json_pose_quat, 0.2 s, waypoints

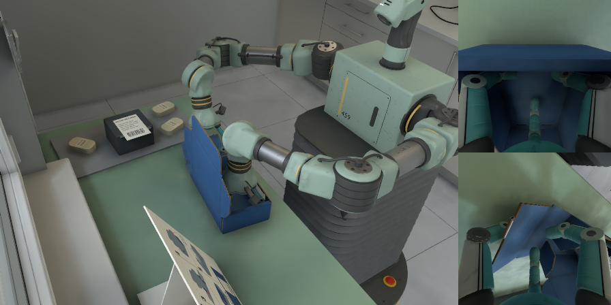R 466 -219 27, 4 35 -93, 11 93 36, 37, tips 0 -27 132, 23 14 133, -23 13 132. L 504 -2 13, 0 -1 -100, 92 39 -1, 64, tips 0 39 141, 35 -20 142, -35 -20 142. Base. Camera 955 639 839, -43 -65 -63, -85 52 4
{"right": {"position": [0.466, -0.219, 0.027], "rotation": [0.010, 0.060, 0.982, 0.181], "gripper": 0.037, "thumb": [0.000, -0.027, 0.132], "index": [0.023, 0.014, 0.133], "middle": [-0.023, 0.013, 0.132]}, "left": {"position": [0.504, -0.002, 0.013], "rotation": [0.001, 0.551, 0.834, -0.003], "gripper": 0.064, "thumb": [0.000, 0.039, 0.141], "index": [0.035, -0.020, 0.142], "middle": [-0.035, -0.020, 0.142]}, "base": [0.000, 0.000, 0.000]}

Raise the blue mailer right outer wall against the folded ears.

{"right": {"position": [0.469, -0.205, 0.057], "rotation": [0.014, 0.059, 0.970, 0.236], "thumb": [0.000, -0.026, 0.132], "middle": [-0.023, 0.014, 0.133]}, "left": {"position": [0.503, -0.002, 0.000], "rotation": [0.000, 0.551, 0.835, 0.000], "gripper": 0.072, "index": [0.040, -0.030, 0.145], "middle": [-0.038, -0.021, 0.144]}}
